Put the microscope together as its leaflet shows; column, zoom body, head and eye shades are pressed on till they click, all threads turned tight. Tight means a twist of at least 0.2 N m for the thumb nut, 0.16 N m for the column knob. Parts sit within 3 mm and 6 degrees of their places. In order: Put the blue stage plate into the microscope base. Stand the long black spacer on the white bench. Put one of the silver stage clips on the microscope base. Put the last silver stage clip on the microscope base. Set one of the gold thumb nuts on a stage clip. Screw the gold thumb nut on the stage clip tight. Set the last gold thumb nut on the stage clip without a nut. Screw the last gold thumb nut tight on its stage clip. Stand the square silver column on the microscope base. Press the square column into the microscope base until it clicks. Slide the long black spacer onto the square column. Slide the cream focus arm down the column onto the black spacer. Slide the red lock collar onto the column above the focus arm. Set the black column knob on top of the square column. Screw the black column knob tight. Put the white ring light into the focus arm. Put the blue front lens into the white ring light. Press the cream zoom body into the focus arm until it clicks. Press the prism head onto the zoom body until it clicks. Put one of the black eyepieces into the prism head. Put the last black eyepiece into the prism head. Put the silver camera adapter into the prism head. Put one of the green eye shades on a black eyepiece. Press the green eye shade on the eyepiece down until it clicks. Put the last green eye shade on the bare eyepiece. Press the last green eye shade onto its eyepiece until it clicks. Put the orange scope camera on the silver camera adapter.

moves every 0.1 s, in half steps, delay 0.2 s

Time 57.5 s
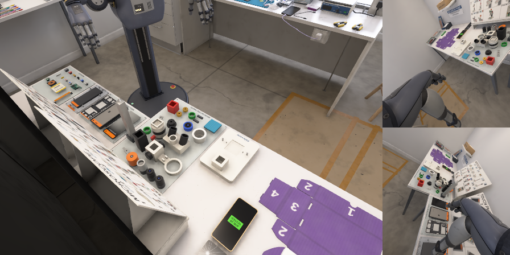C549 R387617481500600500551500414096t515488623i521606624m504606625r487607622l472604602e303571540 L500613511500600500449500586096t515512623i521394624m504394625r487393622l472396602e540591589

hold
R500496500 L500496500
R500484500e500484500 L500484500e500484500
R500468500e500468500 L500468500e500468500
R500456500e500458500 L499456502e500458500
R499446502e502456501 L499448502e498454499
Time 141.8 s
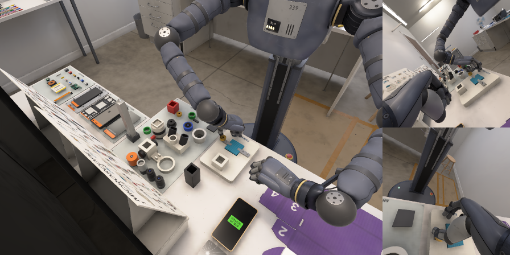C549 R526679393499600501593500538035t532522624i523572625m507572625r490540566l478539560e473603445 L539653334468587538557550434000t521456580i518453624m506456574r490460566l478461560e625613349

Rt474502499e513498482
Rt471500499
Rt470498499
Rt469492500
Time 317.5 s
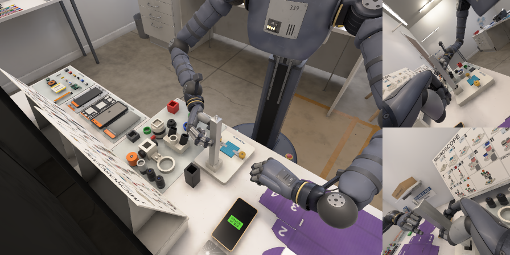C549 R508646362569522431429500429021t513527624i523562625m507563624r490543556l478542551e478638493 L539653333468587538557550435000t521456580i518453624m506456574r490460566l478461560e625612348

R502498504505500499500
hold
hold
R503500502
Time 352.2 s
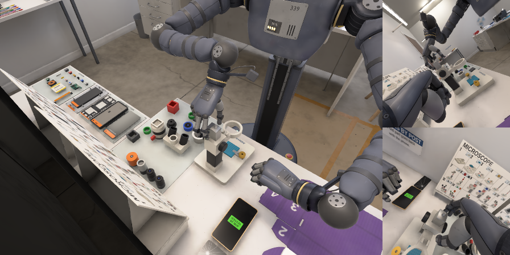C549 R505637368511599492432502427056t515511625i524582626m506582625r490540566l479539560e467604454 L539653333467586538557550435000t521456580i518453624m506456574r490460566l478461560e625612348

R456542595500494500500m500501500e475504615
R457542593500494500500
R456540595498494499500r500499500
R455540597498494499500
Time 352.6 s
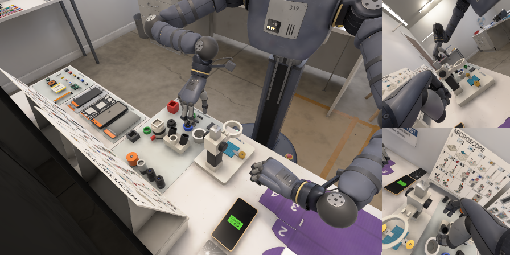C549 R495644388512599491434501425053t515513625i524581626m506581625r490541566l479539560e459605478 L539653333467587538557550435000t521456580i518453624m506456574r490460566l478461560e625612348

R453540596498494499500
R454542594498494499500
R457542593498494499500
R454542594500494500500
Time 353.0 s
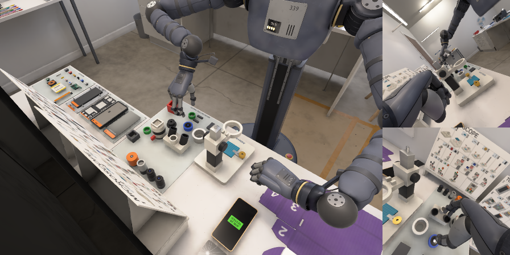C549 R484653408513599490438500422054t515512625i524581626m506581625r490540566l479539560e458602506 L539653333468587538557550435000t521456580i518453624m506456574r490460566l478461560e625612348

R454542594500494500500
R456546592498496499500
R459548587498496499500
R471548566
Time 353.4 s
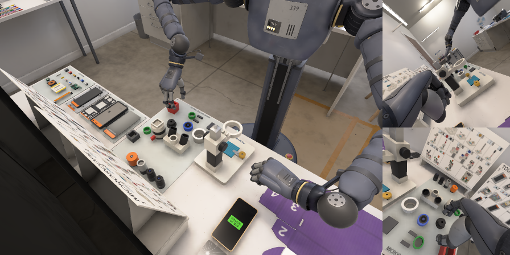C549 R474661427514599491441500419054t515512625i524581626m506582625r490540566l479539560e463591529 L539653333467587538557550435000t521456580i518453624m506456574r490460566l478461560e625612348

R483546541
R494532518
hold
hold
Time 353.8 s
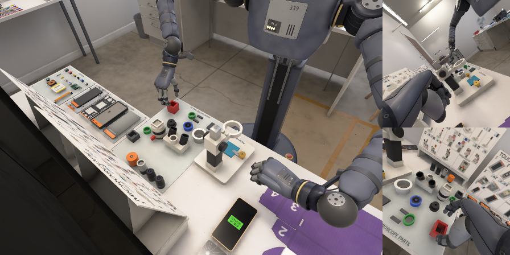C549 R467671441514598490443500418054t515512625i524581626m506582625r490540566l479539560e468584538 L539653333467587538557550435000t521456580i518453624m506456574r490460566l478461560e625612348

R503500502
hold
hold
hold
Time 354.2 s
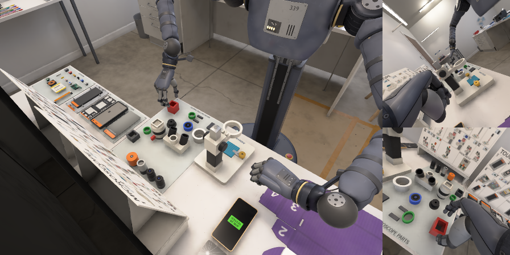C549 R467672441514598490443500418054t515512625i524581626m506582625r490540566l479539560e468585538 L539653333468587538557550435000t521456580i518453624m506456574r490460566l478461560e625612348

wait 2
R502502501
hold
R502504501
R502504501
hold
R503504502
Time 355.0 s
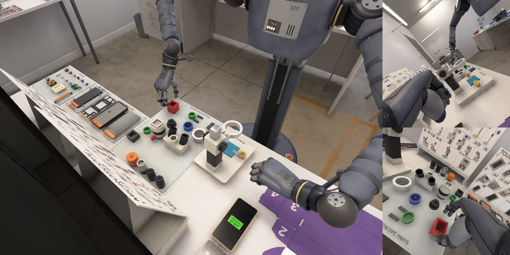C549 R467673441514598490443500418054t515512625i524581626m506582625r490540566l479539560e468585537 L539653333468587538557550435000t521456580i518453624m506456574r490460566l478461560e625612348

R503518502
R503534502t500504500i500496500m500496500
R503540502t500505500i500495500m500495500
R502536504i500495500m500495500
R503522502t500504500i500494500m500495500
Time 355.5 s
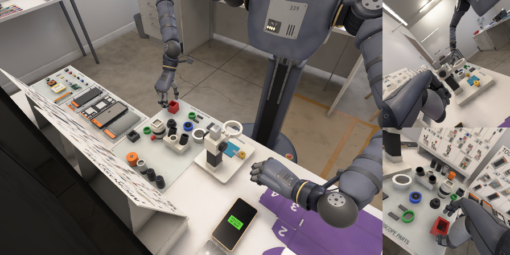C549 R467676441514598490443500418053t515513625i524581626m506581625r490540566l479539560e467587536 L539653333467587538557550435000t521456580i518453624m506456574r490460566l478461560e625612348

Rt500504500i500494500m500495500
Rt500504500i500494500m500495500
Rt500504500i500494500m500495500
Rt499500500i500499500m500495500
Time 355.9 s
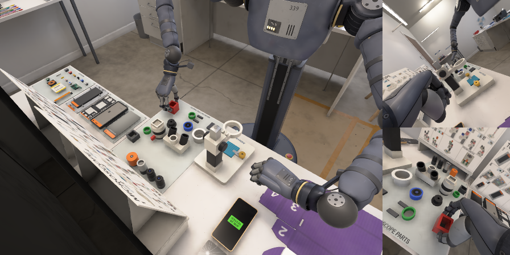C549 R467681441514598490443500418040t515518625i524573626m506574625r490540566l479539560e466589535 L539653333468587538557550435000t521456580i518453624m506456574r490460566l478461560e625612348

Rt500505499i499497499m500498499
Rt501512497i499495498m500497498r500501498l500500498
Rt501519496i499492498m500494497r500500497l501500497
Rt501519496i499491498m500493497r500500497
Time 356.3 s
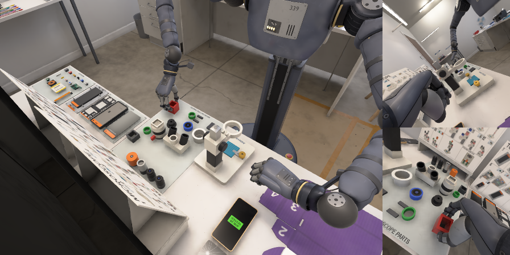C549 R467681441514598490443500418037t515519625i524570625m506571625r490540566l479539560e466589535 L539653333468587538557550435000t521456580i518453624m506456574r490460566l478461560e625612348

Ri499490498m500492498r500500497l501501497
R502498501r500500497
R508476491r500500497l500500498
R517452475t502517496r500500497l500500498
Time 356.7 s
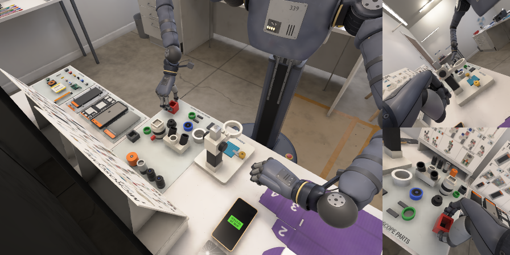C549 R467681441514598490443500418035t515521624i524570625m506571625r490540562l479540556e466589535 L539653333468587538557550435000t521456580i518453624m506456574r490460566l478461560e625612348

R527438453500502500500
R536432435500504500500r500501497l500501498e478522459
R540432424500504500500
R541434422500504500500
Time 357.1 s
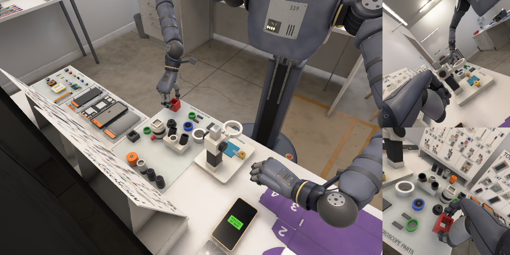C549 R471670434514598490442500419035t515520624i524570625m507571625r490540559l479540554e466589534 L539653333468587538557550435000t521456580i518453624m506456574r490460566l478461560e625612348

R541436422500504500500r500501499l500501498
R541434422500504500500
R541434422500506500500
R544436421500506500500r499501499e477522385
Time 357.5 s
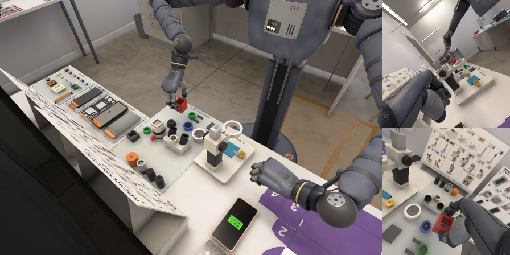C549 R479656417514598490440500420035t515521624i524570625m507571625r490541557l478541551e461595521 L539653333468587538557550435000t521456580i518453624m506456574r490460566l478461560e625612348

R542436420500506500500e483512379
R541434422500506500500e491506377
R541434422500506500500e498498376
R541436422500506500500
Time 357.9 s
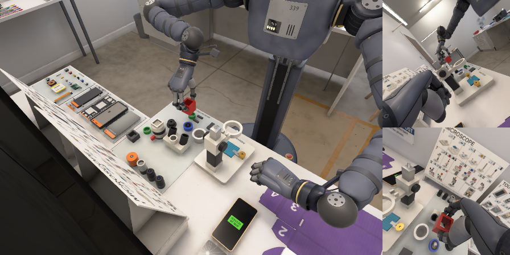C549 R488641400514598489436500423035t515521624i524570625m507571625r490542556l478542551e457600499 L539653333468587538557550435000t521456580i518453624m506456574r490460566l478461560e625612348

R541436422500506500500
R541436422499506502500
R542436420
R542440420498504499500t503517496r500501500
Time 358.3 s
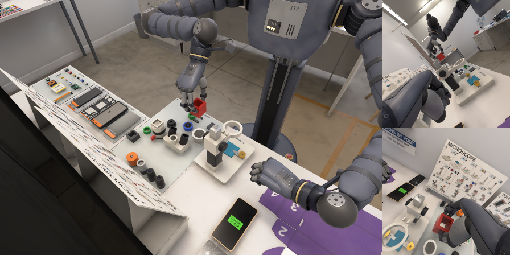C549 R497627383513599489433501426035t515521624i524570625m507571625r490542556l478542551e458598473 L539653333468587538557550435000t521456580i518453624m506456574r490460566l478461560e625612348

R543454419498504499500e539470405
R542472425500504500500
R528506452
R511534481
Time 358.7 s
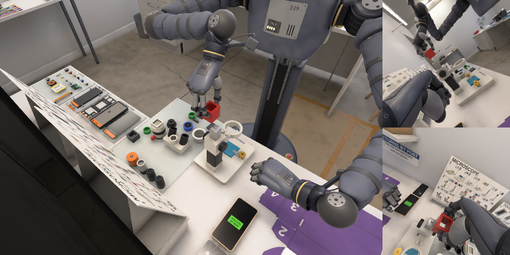C549 R506616366513598488431501428035t516520624i524570625m507571625r490543556l478542551e465592452 L539653333468587538557550435000t521456580i518453624m506456574r490460566l478461560e625612348

R502534501
hold
hold
hold
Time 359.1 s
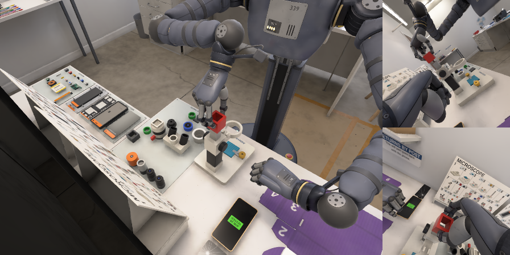C549 R509621361513598488430501428035t516520624i524570625m507571625r490543556l478542551e470593445 L539653333468587538557550435000t521456580i518453624m506456574r490460566l478461560e625612348

hold
hold
hold
hold
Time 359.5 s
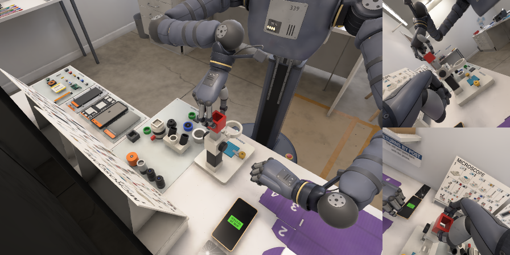C549 R509621361513598488430501428035t516520624i524570625m507571625r490543556l478542551e469593446 L539653333467587538557550435000t521456580i518453624m506456574r490460566l478461560e625612348

hold
R501506503499500502500
R500512504498498503500t501517496
R501516505
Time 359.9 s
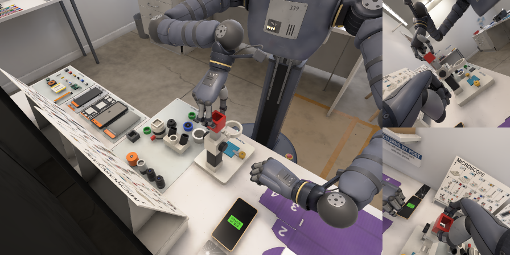C549 R509621361513598488430500428035t516520624i524570625m507571625r490543556l478542551e469593446 L539653333468587538557550435000t521456580i518453624m506456574r490460566l478461560e625612348

R501514503
R501514503
R501514503
R502512504
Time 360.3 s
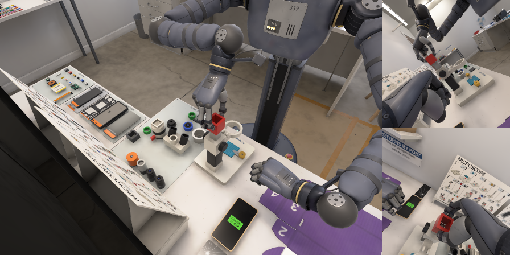C549 R508624361512599488431499428035t516520624i524570625m507570625r490543556l478542551e469595447 L539653333468587538557550435000t521456580i518453624m506456574r490460566l478461560e625612348

hold
hold
hold
R502500501
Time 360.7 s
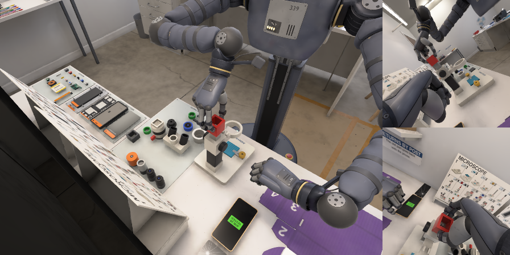C549 R508625361512599488431499428035t516520624i524570625m507571625r490543556l478542551e469596447 L539653333468587538557550435000t521456580i518453624m506456574r490460566l478461560e625612348

hold
hold
hold
R501520503t500517497i499491498m499492497
R501540503t500513498i499493499m499494498
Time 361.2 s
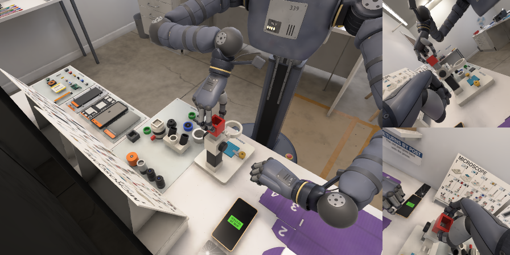C549 R508625361512599488431499428035t516520624i524570625m507570625r490543556l478542551e469596447 L539653333468587538557550435000t521456580i518453624m506456574r490460566l478461560e625612348

R501544503t500504500i500498500m500498500
R501534503t500499500i500501500m501501500e500510504
R502518504t500498500i500502500m501502500e499502502
Rt500497500i500503500m500504500e501500498
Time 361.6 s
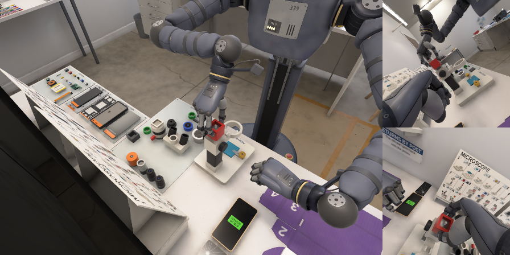C549 R508631361512599488431499428036t516520624i524570626m506571625r490543556l478542551e469599448 L539653333468587538557550435000t521456580i518453624m506456574r490460566l478461560e625612348

Rt500496500i500504500m500504500
Rt500495500i500508500m500507500r500498503l500499504
Rt500497500m500506500r500497504l500499503
Rr500498506l501498506
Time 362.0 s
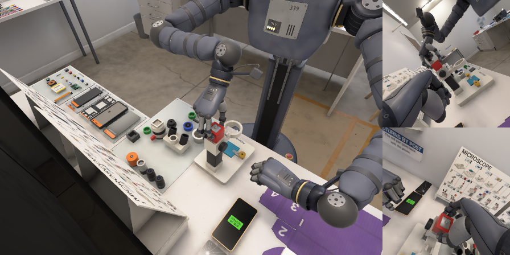C549 R508634362512599488431499428043t516516624i524574626m507574625r490543556l478542551e469599448 L539653333467587538557550435000t521456580i518453624m506456574r490460566l478461560e625612348

R502496501l500500503
R502474501l500500503
R499452506500498500500t499502500i500499500r500500504l501499503
R485454526502488501500t500507499i499497499m500497499r500500503
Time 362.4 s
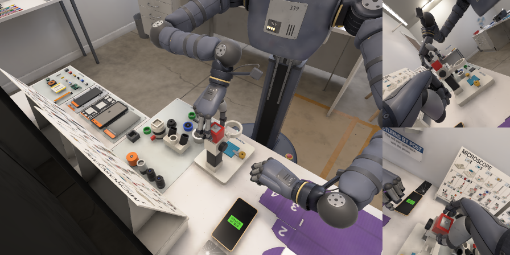C549 R508633361512599488431499428052t516513624i524580626m507580625r490540562l478540556e469599448 L539653333468587538557550435000t521456580i518453624m506456574r490460566l478461560e625612348

R470476547504476505500t500503500i500497500m500497500
R457510565505464507500t500507500i500496500m500496500
R450538573507456508500t500499500i500500501m499500500
R450554573506452510500m499500500
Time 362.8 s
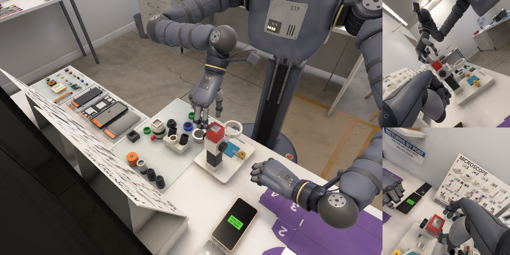C549 R505625366511599490438499422045t515518624i524578625m507578625r490540565l479539559e465595453 L539653333467586538557550435000t521456580i518453624m506456574r490460566l478461560e625612348

R456556567505448512500i500501500m500501500e476508601
R462552561505448512500e483498589
R464548558504448514500
R466546554502446513500
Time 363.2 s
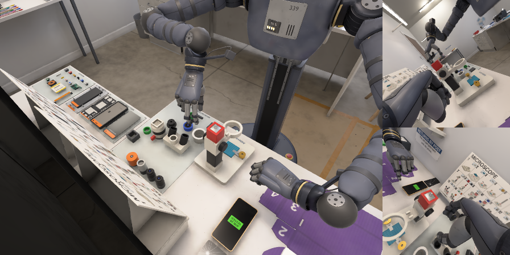C549 R494635381505600497468499405045t515517624i524578626m506577625r490540566l479539559e458597475 L539653333468587538557550435000t521456580i518453624m506456574r490460566l478461560e625612348

R468546555502446513500
R466544554499446513500
R466546554496446514500
R465548556496446514500
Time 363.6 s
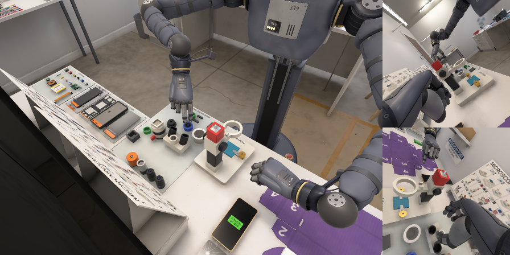C549 R486644392497600499507499400046t515517624i524577626m506578625r490540566l479539559e456596493 L539653333467587538557550435000t521456580i518453624m506456574r490460566l478461560e625612348

R465552560496446514500
R460558565495446513500
R458564568493448512500
R459572566492452509500
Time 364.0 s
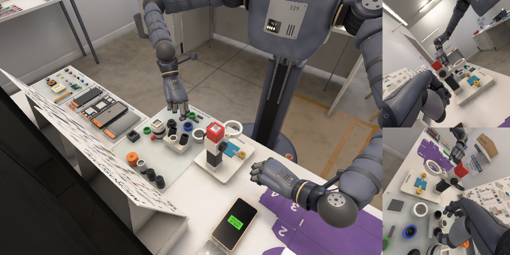C549 R478654403488599494545499410046t515517624i524577626m506578625r490540566l479539559e456595506 L539653333467587538557550435000t521456580i518453624m506456574r490460566l478461560e625612348

R463576559493456508500
R474572540496468507500
R488560521497480505500
R499534506498490503500
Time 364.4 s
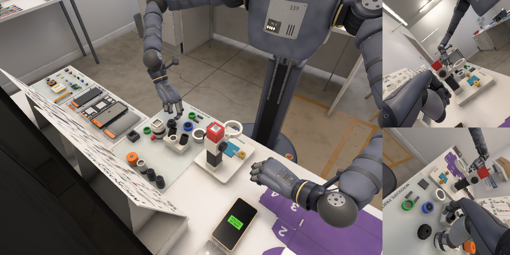C549 R468669416486598484572499431046t515517624i524577626m506578625r490540566l479539559e459597515 L539653333467587538557550435000t521456580i518453624m506456574r490460566l478461560e625612348

R502512504499496502500
hold
hold
R502500501
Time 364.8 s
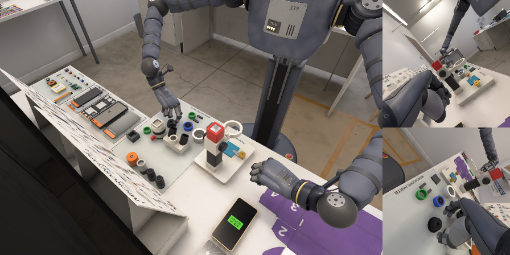C549 R467677419485597481579500438046t515517624i524577626m506578625r490540566l479539559e460600515 L539653333468587538557550435000t521456580i518453624m506456574r490460566l478461560e625612348

hold
hold
hold
R502516501
R502530501t500504500i500495500m500496500e497514477
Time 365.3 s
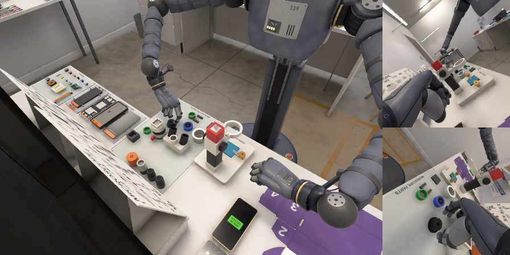C549 R467677419485597481579500438046t515517624i524577626m506578625r490540566l479539559e460600515 L539653333468587538557550435000t521456580i518453624m506456574r490460566l478461560e625612348

R502536501t500505500m500495500
R500530500i500494500m500495500
R503520502t500504500i500494500m500495500
Ri500494500m500495500
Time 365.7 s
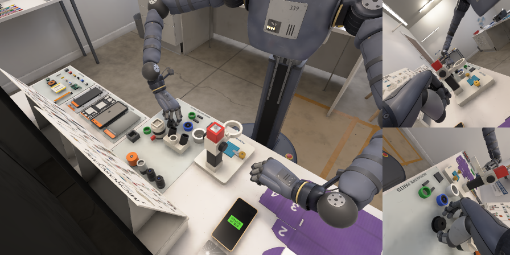C549 R466683418485597481579500438038t515520624i524573626m506574625r490540566l479539559e459601513 L539653333468587538557550435000t521456580i518453624m506456574r490460566l478461560e625612348

Rt500503500i500494500m500495500
Rt500503500i500494500m500495500
Rt500499500i500499499m500495500
Ri500500499m500495500
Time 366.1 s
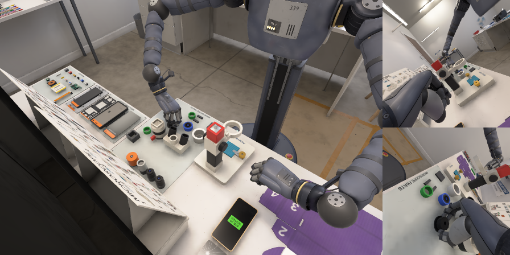C549 R467684418485597481579500438029t515523624i524567626m506568625r490540566l479539559e460602513 L539653333468587538557550435000t521456580i518453624m506456574r490460566l478461560e625612348

Rm500495500
Rt500508499i499495499m500499499
Rt501514498i499493499m500498498r500500497l500500498
Rt500510499i499495500m500499499
